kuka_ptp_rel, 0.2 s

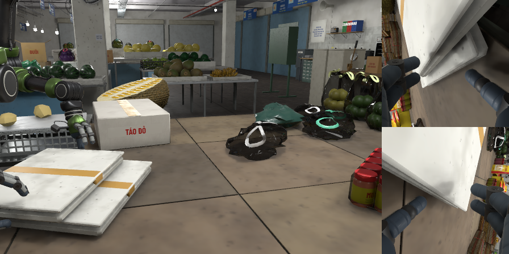R joints 98 -16 104 17 -98 -120, 187 -433 69, 80 32 -50, 46 19 87, 56, tips 0 -33 145, 12 40 147, -12 40 147. L joints -38 -26 109 11 -67 -33, 301 -52 59, 32 -80 -51, -19 47 -86, 58, tips 0 35 145, 12 -40 147, -12 -40 147. Torso joints 622. Camera 416 -1054 380, 22 94 -25, 97 -23 0

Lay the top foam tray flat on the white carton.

R: PTP_REL {A1 -5.86, A2 1.66, A3 2.92, A4 1.31, A5 -2.35, A6 7.33}
R: GRIP(59.1)
R: SET_thumb({thumb_x 0.0, thumb_y -4.5, thumb_z 0.5})
L: PTP_REL {A1 -7.04, A2 -6.20, A3 3.34, A4 -2.10, A5 3.95, A6 7.16}
L: GRIP(63.0)
L: SET_thumb({thumb_x 0.0, thumb_y 1.9, thumb_z -0.1})
